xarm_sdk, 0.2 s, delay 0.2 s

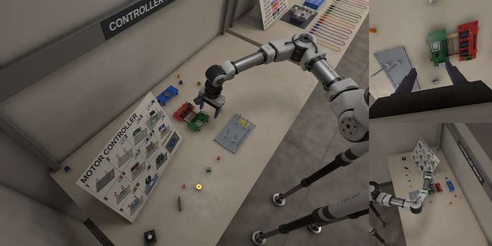R 735 90 103, 0 0 -100, 100 -1 0, 72. Base. Camera 459 652 900, 33 -45 -83, -78 -62 2
arm.set_servo_cartesian([734.8, 90.1, 102.8, 180.0, -0.2, 89.6])
arm.set_gripper_position(558)
base.move(0.0, 0.0, 0.0)

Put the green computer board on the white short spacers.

arm.set_servo_cartesian([771.6, 111.1, 62.7, 179.5, -0.2, 89.6])
base.move(0.1, 0.0, 0.0)
